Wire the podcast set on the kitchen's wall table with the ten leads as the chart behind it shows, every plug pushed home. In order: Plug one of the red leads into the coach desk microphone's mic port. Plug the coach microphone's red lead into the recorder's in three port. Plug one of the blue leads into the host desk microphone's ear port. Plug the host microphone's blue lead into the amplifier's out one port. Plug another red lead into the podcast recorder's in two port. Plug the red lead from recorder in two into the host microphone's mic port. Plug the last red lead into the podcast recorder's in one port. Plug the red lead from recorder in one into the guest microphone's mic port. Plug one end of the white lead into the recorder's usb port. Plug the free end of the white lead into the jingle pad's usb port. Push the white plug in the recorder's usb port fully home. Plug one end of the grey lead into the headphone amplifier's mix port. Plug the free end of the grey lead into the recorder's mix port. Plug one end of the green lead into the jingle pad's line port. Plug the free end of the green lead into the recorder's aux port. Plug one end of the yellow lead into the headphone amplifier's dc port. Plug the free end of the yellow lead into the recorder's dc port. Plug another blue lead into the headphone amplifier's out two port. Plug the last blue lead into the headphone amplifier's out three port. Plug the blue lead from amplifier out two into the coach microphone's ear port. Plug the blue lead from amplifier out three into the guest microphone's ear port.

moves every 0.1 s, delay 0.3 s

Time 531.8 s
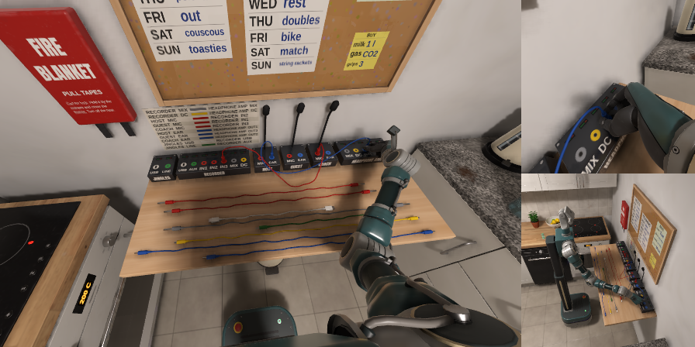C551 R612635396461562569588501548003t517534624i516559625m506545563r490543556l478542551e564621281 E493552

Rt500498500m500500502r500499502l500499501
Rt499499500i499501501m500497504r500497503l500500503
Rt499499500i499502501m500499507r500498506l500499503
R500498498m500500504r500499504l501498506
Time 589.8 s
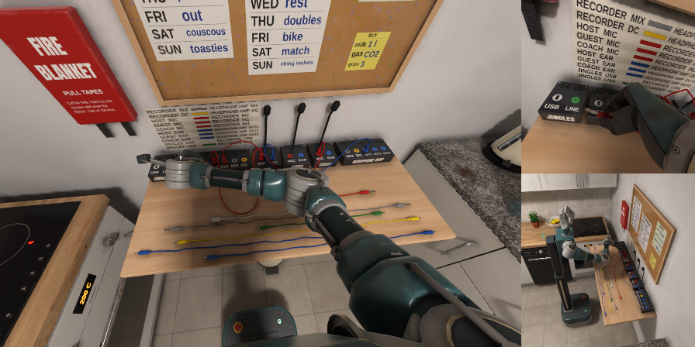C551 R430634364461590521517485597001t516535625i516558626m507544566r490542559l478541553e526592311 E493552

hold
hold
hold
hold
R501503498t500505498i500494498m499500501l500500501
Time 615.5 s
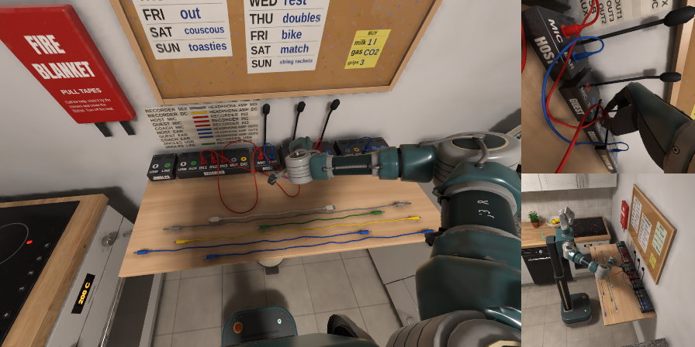C551 R543629374554576536472476593002t516536624i516560626m507545564r490543557l478541552e593561304 E493552

R498491494506510516500
R499492494506510516500
R499492494505510516500
R499493494505510516500
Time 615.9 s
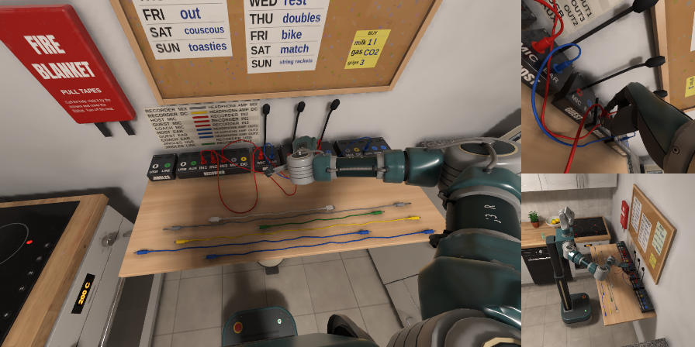C551 R542626372539585536496462593002t516536624i516560626m507545564r490543557l478541551e596563302 E493552

R497493494506510516500e504502496
R496495494506511516500
R496496495506511516500
R494498496505510516500
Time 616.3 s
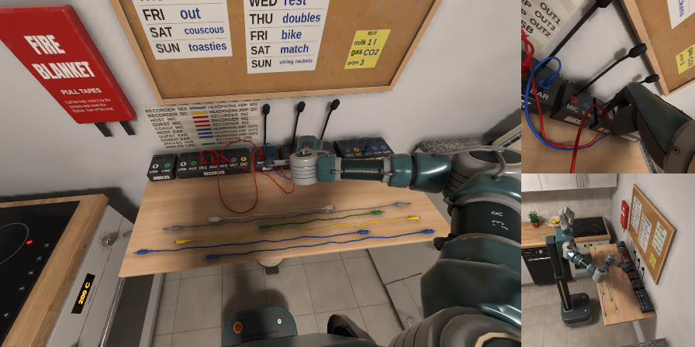C551 R541623370526589538515458589002t516536624i516560626m507545564r490543557l478541551e598564299 E493552

R494498498505510516500
R493500499506510516500t499508498
R494500501506510516500
R495500503506510516500
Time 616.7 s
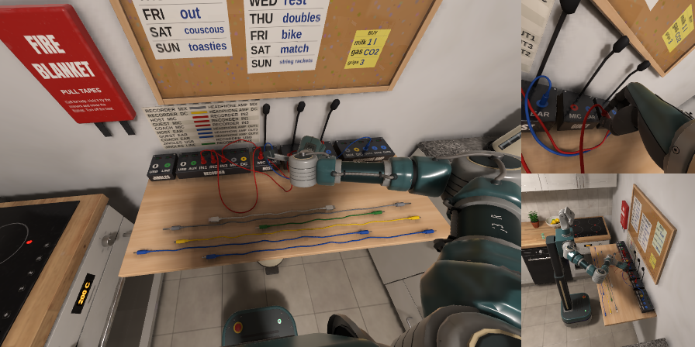C551 R539622369512590542538457582002t516536624i516560626m507545564r490543557l478541551e598567299 E493552

R497499505506510516500e498505500
R497500506506510516500t502508498
R497500506505510516500
R497501505505510516500
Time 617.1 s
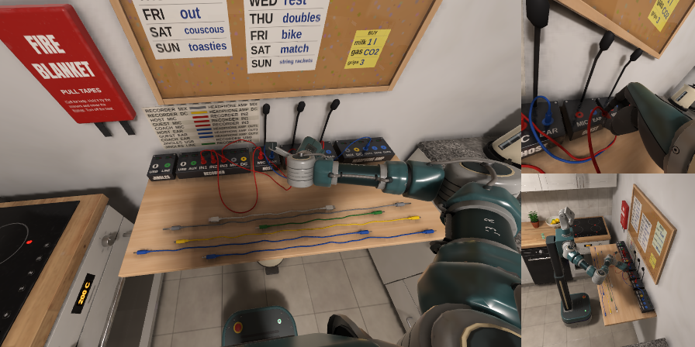C551 R536622371496587550561463570002t514536625i516560626m507545564r490543557l478541551e597571298 E493552

R497500505506511516500
R497500505506511516500
R496500506506510516500
R496500506506510516500e496506501
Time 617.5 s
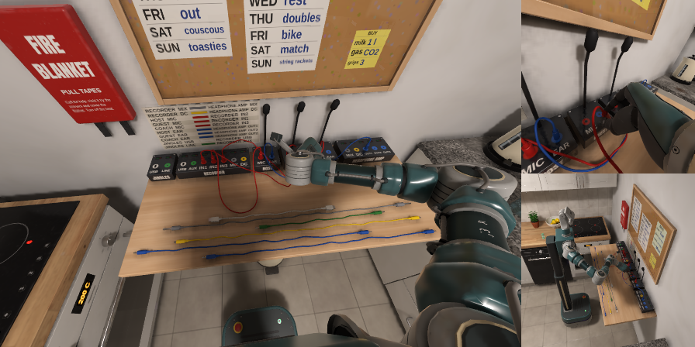C551 R535622373486581556576472559002t514536625i516560626m507545564r490543557l478541551e596573298 E493552

R496500505505510515500
R497500504505509514500
R497500503504507511500
R498500502503505507500e499509497
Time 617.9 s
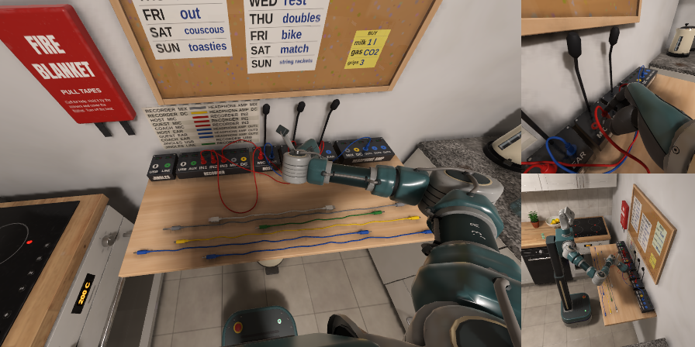C551 R534622377477571567590489543002t514536625i516560626m507545564r490543557l478541551e594578299 E493552

hold
hold
R499499499500500500500
hold
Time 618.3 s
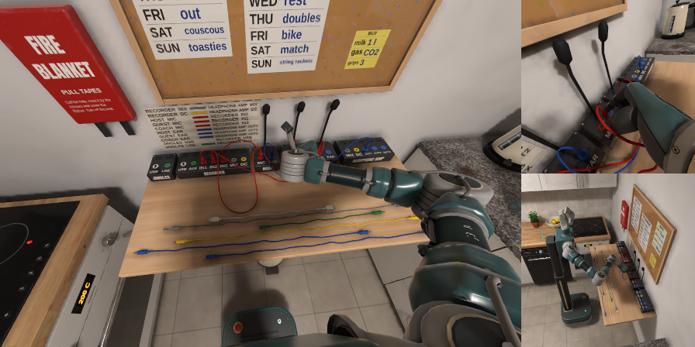C551 R533623378474565571593498536002t514536625i516560626m507545564r490543557l478541551e593581298 E493552

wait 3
R497502505501500502500t502512496i502488496e498508498
R495505512502500504500t502515495i503485495r499500499e495515497
R494508516502500505500m500500499l500501500e492519497
R494508515502500505500i502485495e491518497
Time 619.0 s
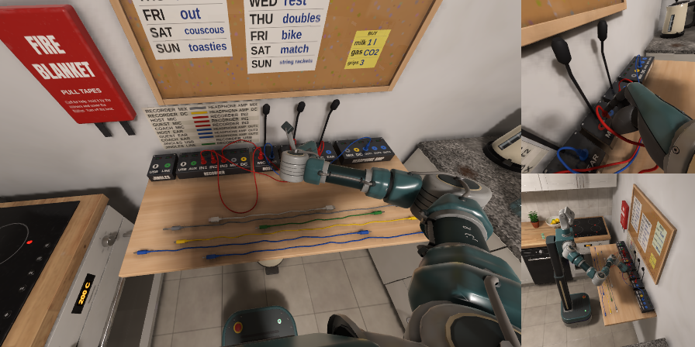C551 R533623379474565571593498536002t514536625i516560626m507545564r490543557l478541551e593581298 E493552

R496508509502500503500e493516496
R498507502e496512495
R499504499t502515495r500501499
hold
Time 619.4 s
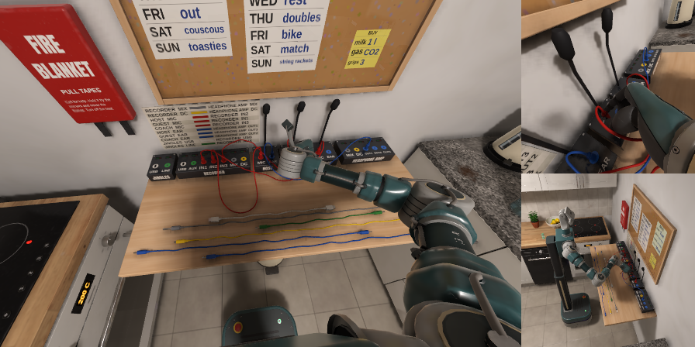C551 R530626385469561573593504536001t514536624i516559626m507545563r489543557l478542551e589589296 E493552

hold
hold
R499501499502500500500
R499503498503500499500e499508496
R499505498e498511494
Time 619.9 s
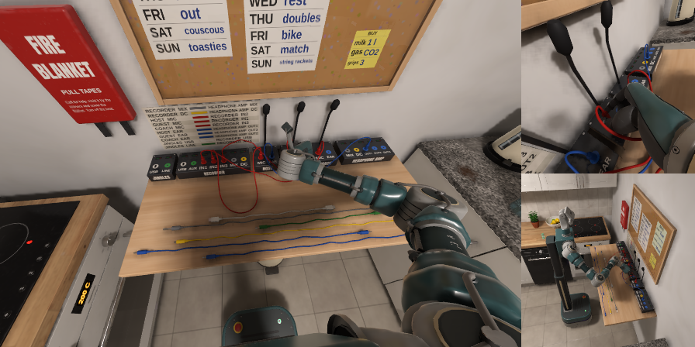C551 R530627386469561573593503536001t514536624i516559626m507545563r490543556l478542551e589591296 E493552

R499504498501500499500e497510495
R499504499
R500503499
hold
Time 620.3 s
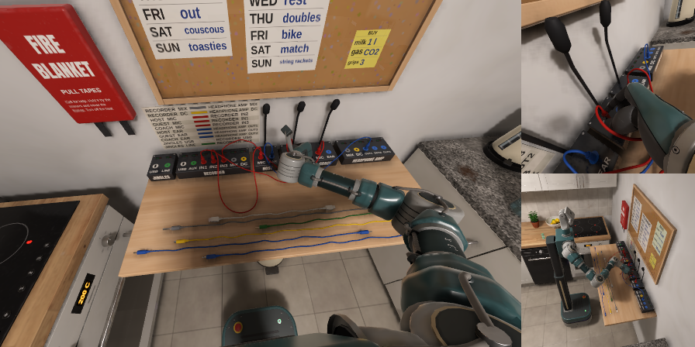C551 R530628386470559575593502536001t515536624i516559626m507545563r490543556l478542551e588593295 E493552

R500500499
hold
hold
R499502498
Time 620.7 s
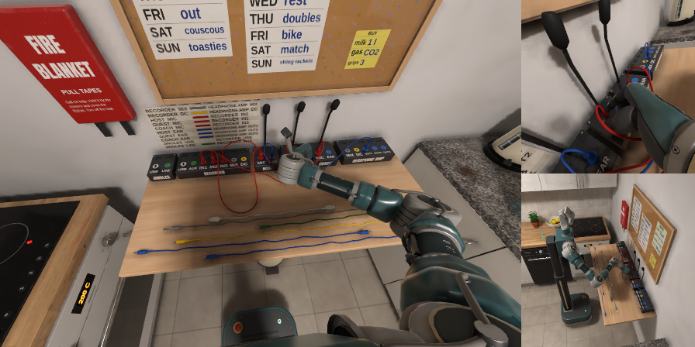C551 R530630386470559575593501536001t515536624i516559626m507545563r490543556l478542551e588595294 E493552

R499505498
R498508498
R498509498t502517494i503484494e497508496
R498511498t502520492i504481492e496511494
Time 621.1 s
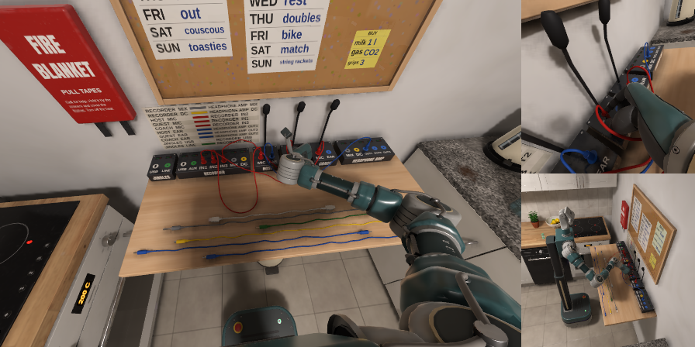C551 R530630386470559575593501536001t515536624i516559626m507545563r490543556l478542551e588595294 E493552

R498511499t502523491i504478491e496511494
R498511498t502525489i504475489
R499513499t501528488i502472487
R499515499t502531486i504470485
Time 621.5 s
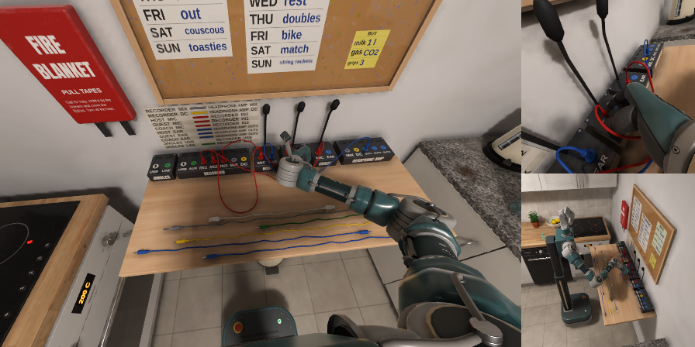C551 R530633386470559575593501536001t517536624i518559626m507545563r490543556l478542551e587598293 E493552

R498517498
R498512498
R498508498
R498503498
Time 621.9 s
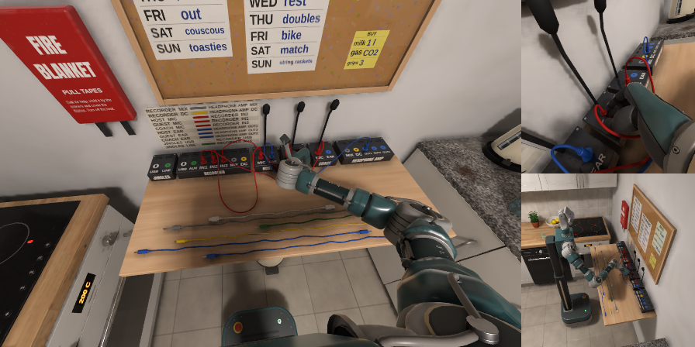C551 R530636386470558576593501536000t517537624i516559625m507545563r490543556l478542551e586600292 E493552

R499499499
R499499499
hold
hold
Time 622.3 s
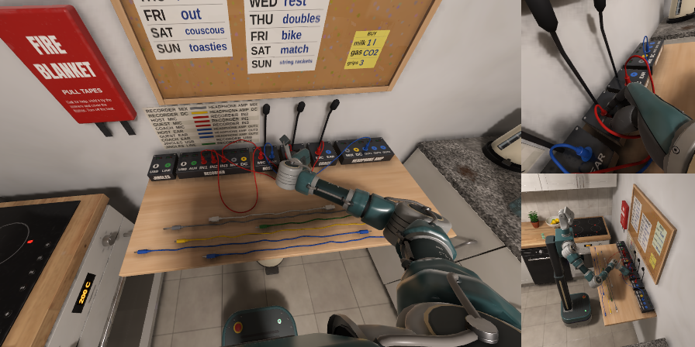C551 R530636386470559575593501536000t517537624i516559625m507545563r490543556l478542551e586600292 E493552

Rt502528487i505473487r500499500
Rt501514494i503486494m500499505r500499502l500500501
Rt499498499i500501499m500499509r500499505l501499504
Rt499492500i499506500m500499506r500498506l501498505
Rt498492500i498507500m500500503r500499504
Rt498492501i498507501m500500502r500500502
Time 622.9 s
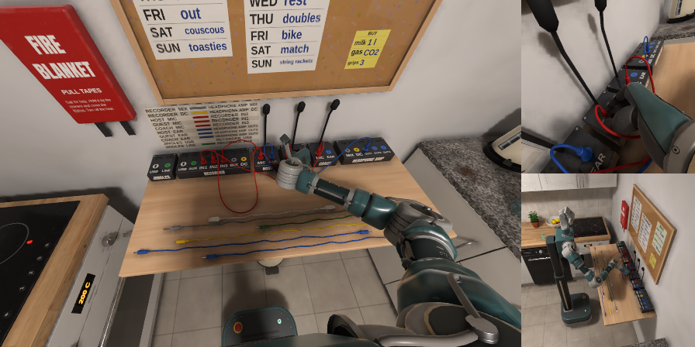C551 R530636386470559575593501536001t516535624i517559625m507544567r490542558l478542553e586600291 E493552

Rt499497500i499502500r500500502l500500502
Rm499500502
Rt500501500m499500502r500500502l500500502
R499498498i500499500r500500502
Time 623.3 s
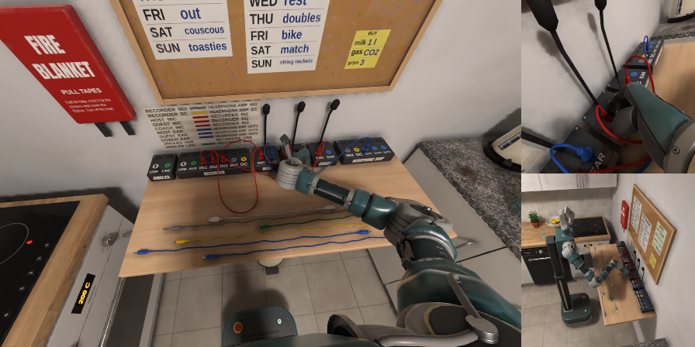C551 R530636385470559575593501536013t515527625i515566625m507544571r490541562l479540556e586600291 E493552

R500497496m500500502
R502496492r500499501
R504493487l501499501
R505488482500499500500t501500500r500499501
R503484477500497498500
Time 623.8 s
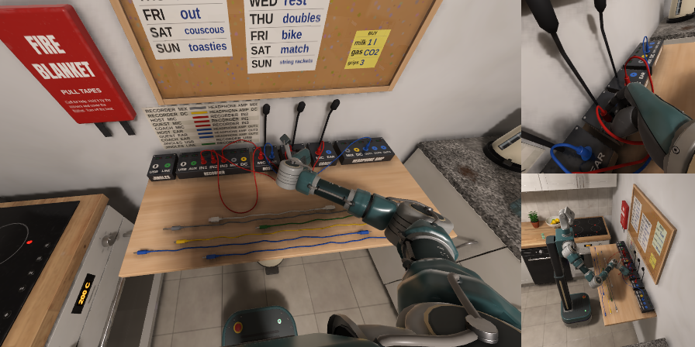C551 R531635384470559575593501536012t515528625i515566625m506543574r490541565l478540559e587600290 E493552

R498481473499494496500e517488493
R489479471497491495500e515487496
R482479471496488493500e512487499
R477482471495485491500e509488501
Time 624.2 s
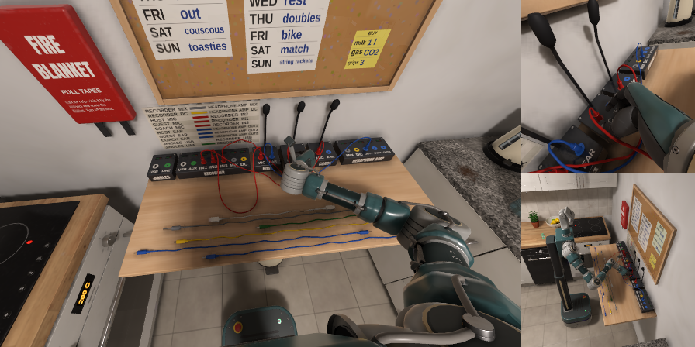C551 R532630376468561573592499540011t515528625i515566625m506543574r490540566l479539560e593597287 E493552

R475482471495484491500
R473484471495484491500
R471487472495483491500
R468491474494483490500
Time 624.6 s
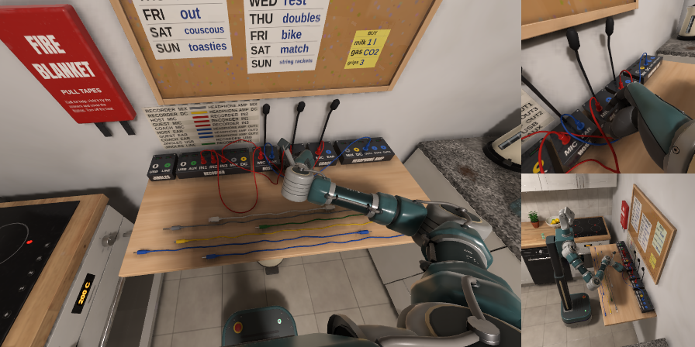C551 R524622364463569562582493557011t515528625i515566625m506543574r490540566l479539560e596592287 E493552

R465495476494484490500e489497514
R462497478495484491500e485498516
R462499478495484491500e483499516
R462499478494484491500e481501516
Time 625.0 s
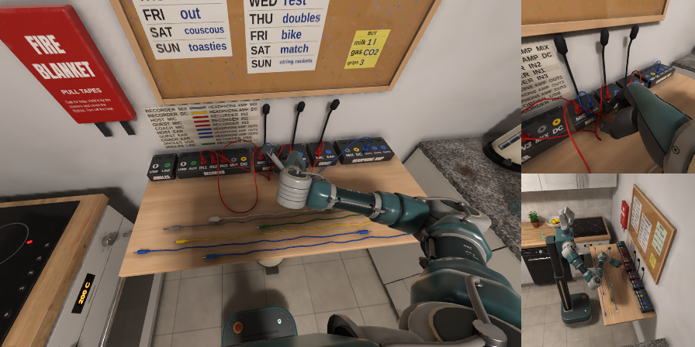C551 R511618353460578547565488575011t515528625i515566625m506543574r490540566l479539560e594591292 E493552

R462499477494484491500e478500518
R462499477494483491500
R462499477495483491500
R462500477495484491500
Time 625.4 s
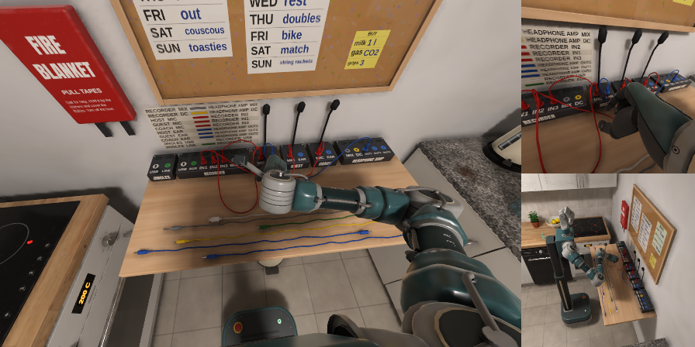C551 R496619343461587532545487589011t515528625i515566625m506543574r490540566l479539560e585591299 E493552

R463504477494484491500e471499516
R465508478494484491500e473498515
R467513477495484491500e474500512
R469517477495484491500e474503508
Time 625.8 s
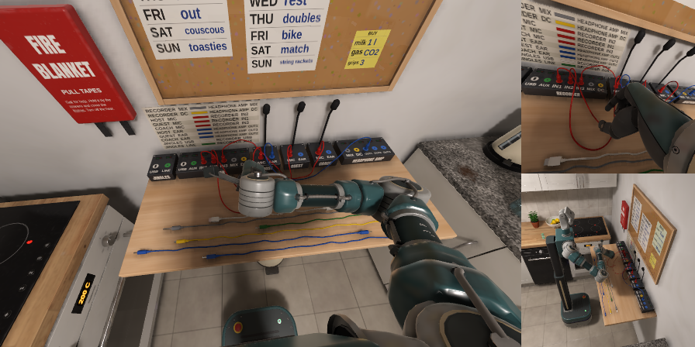C551 R482619334467593517522490597011t515528625i515566625m506543574r490540566l479539560e574592306 E493552

R470520478495485491500e475504506
R474523481495487493500e479505503
R481525486497490495500e485507500
R490523491498494497500e493507498
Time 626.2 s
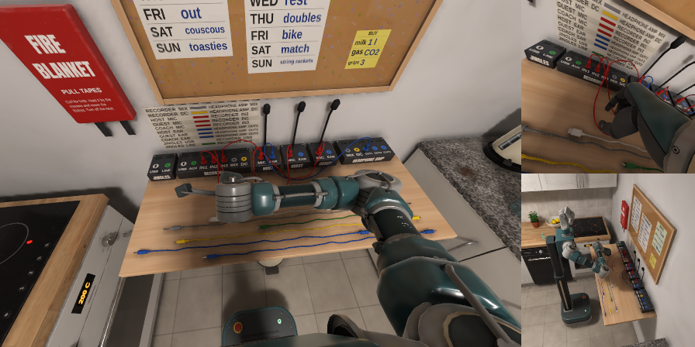C551 R470626324478597503499496600011t515528625i515566625m506543574r490540566l479539560e562592310 E493552

R496518495
R498511498
hold
R499501499
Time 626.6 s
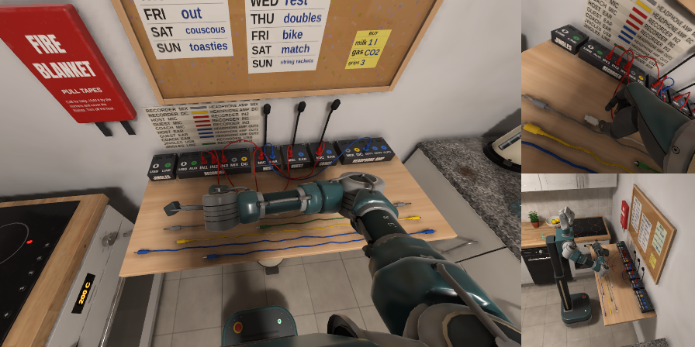C551 R465635320483598498489500599011t515528625i515566625m506543574r490540566l479539560e558595309 E493552

hold
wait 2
R498506499
R496513498
R494519497
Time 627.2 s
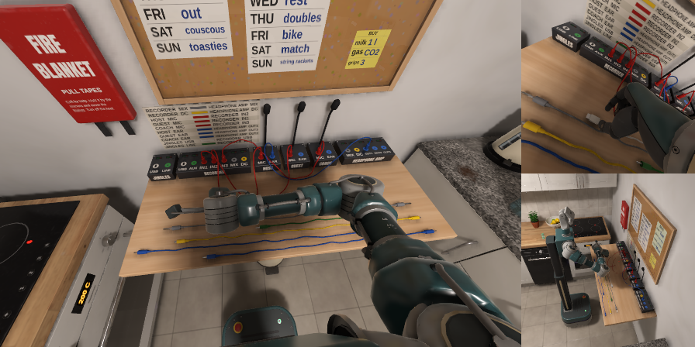C551 R465637320482598498489500599011t515528625i515566625m506543574r490540566l479539560e558596309 E493552

R494520497501500499500
R497517498
R499513499
R499508499
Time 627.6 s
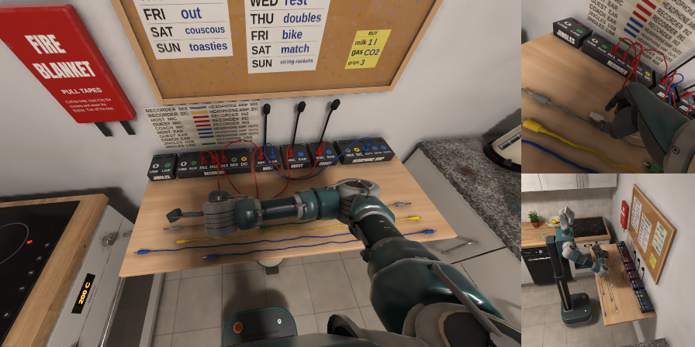C551 R464642320483598498489500599011t515528625i515566625m506543574r490540566l479539560e558598308 E493552

R499505499e501499500
R499503499e500498501
hold
hold
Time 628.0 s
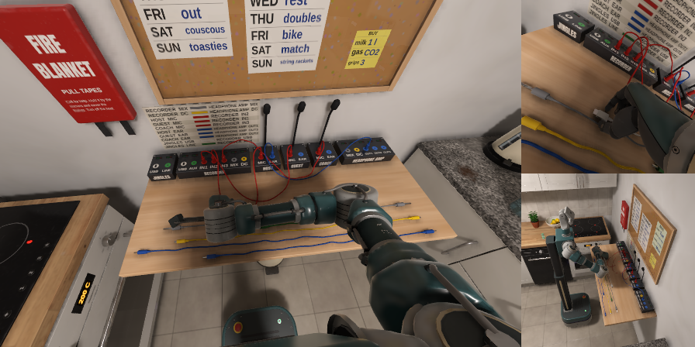C551 R463647320483599499489500599011t515528624i515566625m506543574r490540566l479539560e557600306 E493552

R499500500
R499499502
R499500503t499500500
R499502504
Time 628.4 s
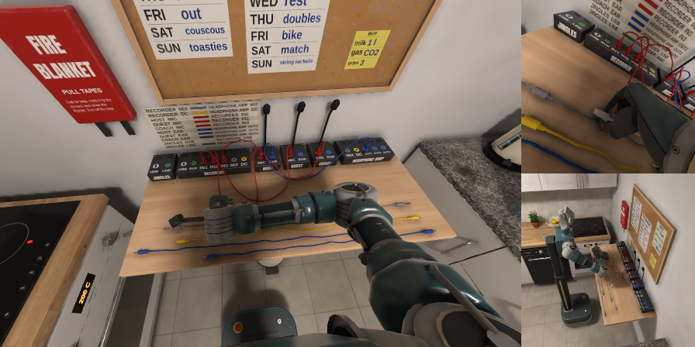C551 R463647320483599498489500599011t515528624i515566625m506543574r490540566l479539560e557600307 E493552

R499504504
R499506505t500503499
Rt500505499
R500506502t500507499
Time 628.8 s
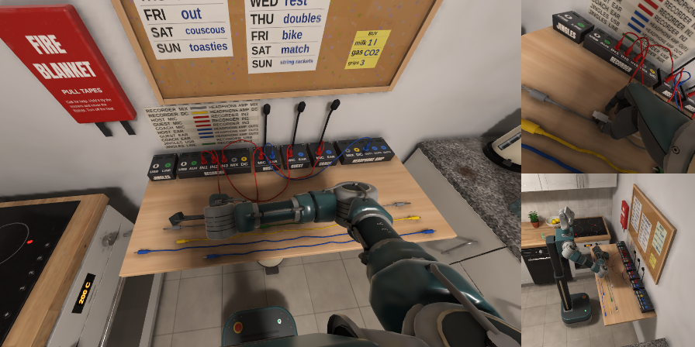C551 R463647322483599498489500599015t515525625i515566625m506543574r490540566l479539560e557600307 E493552

Rt500509499
R500506501t500510499
Rt500511499
Rt500512498
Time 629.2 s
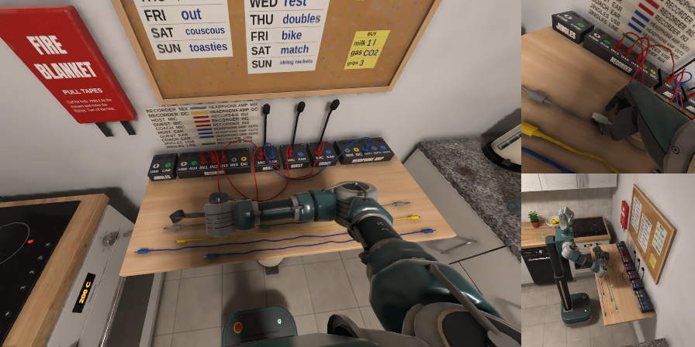C551 R463647323483599498488500599017t515523625i515566625m506543574r490540566l479539560e557599308 E493552

Rt500512498
R500504502t500513497
R500502502t501514497
R500501502
hold
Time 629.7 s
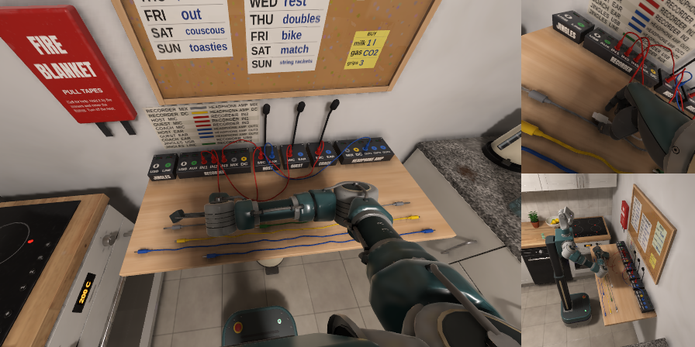C551 R463647323483599497488501599014t515525625i515566625m506543574r490540566l479539560e557599308 E493552

Rt500502500
Rt499500500
Rt499498501
Rt499496501
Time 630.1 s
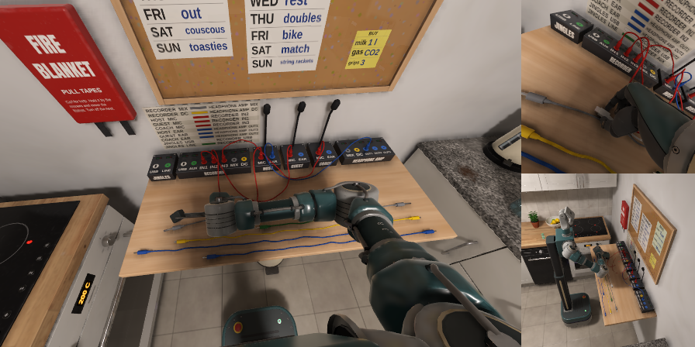C551 R463647323483599498489500599003t516536623i515566625m506543574r490540566l479539560e557599307 E493552

Rt499495501
R499501498t499494501
Rt499493501
Rt500493501
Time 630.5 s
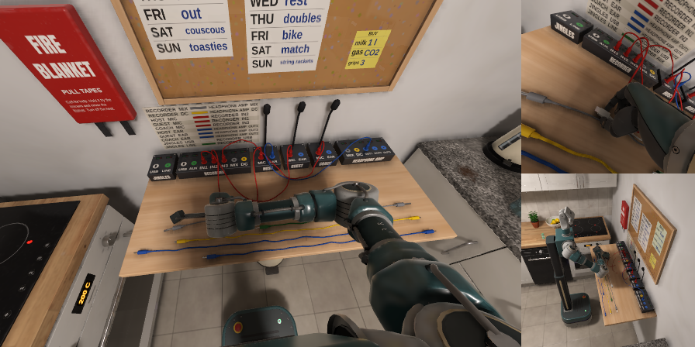C551 R463647323483599499489500599005t515535623i515566625m506543574r490540566l479539560e557600307 E493552

Rt500493502
Rt500493502
Rt500498501i500497500
Rt500502501i501495500
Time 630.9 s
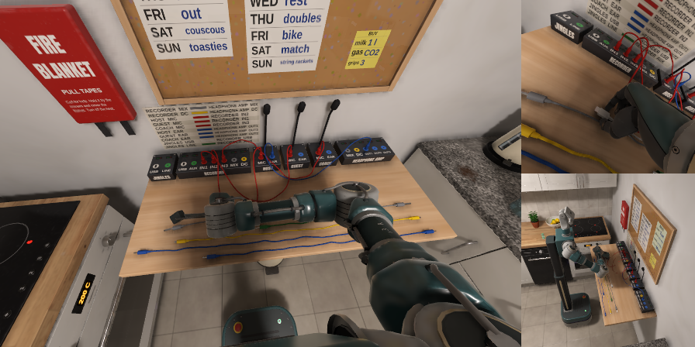C551 R463647323483599499489499599008t515532623i515566625m506543574r490540566l479539560e557600307 E493552

Rt500503500
Rt500503500i501495500
Rt500500499i500499500
Rt500505499i500494499m500500499r500500499l500500499
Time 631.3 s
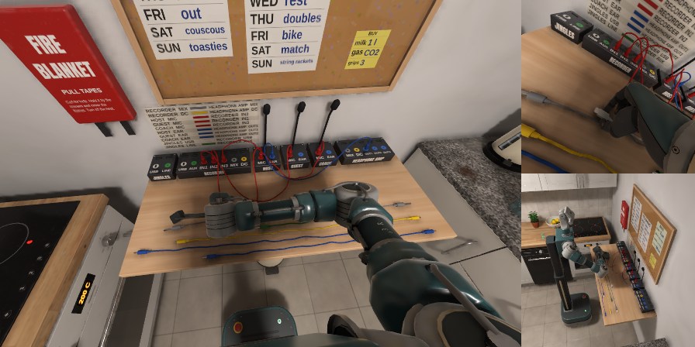C551 R463647323483599499489500599005t515533624i516562626m506543574r490540566l479539560e557600307 E493552

Rt501509498i501490497m500500497r500500497l500500497
Rl501500497
Rm500500497r500500497
Rt501509497m500500497r500500497l501501497
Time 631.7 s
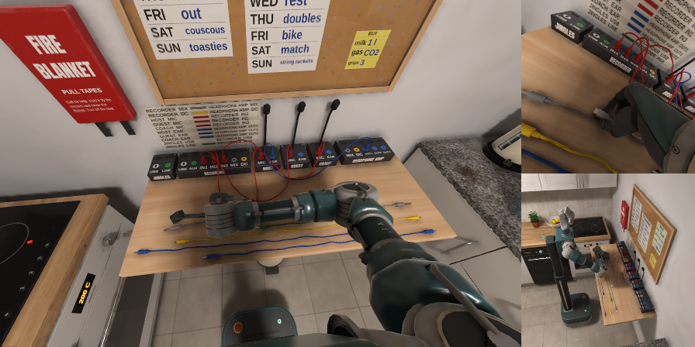C551 R463647323483599499489500599004t515533624i516560626m506544573r490540565l479539559e557600307 E493552

Rm500500497
Rm500500497r500500497
Rm500500497r500500497l500500498
hold
R499500500m500500497r500501497l500500498
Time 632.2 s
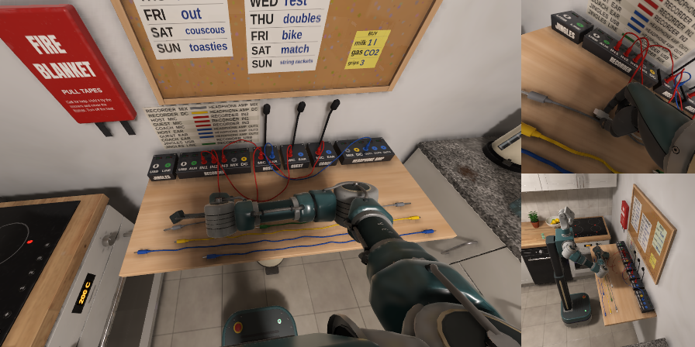C551 R463647323483599498489500599003t515534624i516560625m506544569r490540561l479540554e557600307 E493552

R499498500
R498496499m500500497l500501499
R496493498
R488492497501502500500t501509498m500501498r500501499l500501499
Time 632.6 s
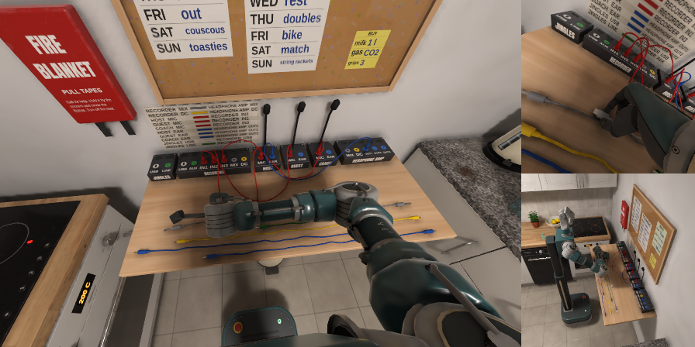C551 R463647323483599498489500599003t515534624i516560625m506544566r490541558l479540552e557599307 E493552

R479492496502503500500e477500504
R469495495503503500500e466502503
R463496495504504500500r500501499l500501500e459503501
R460498494504504500500e455505498
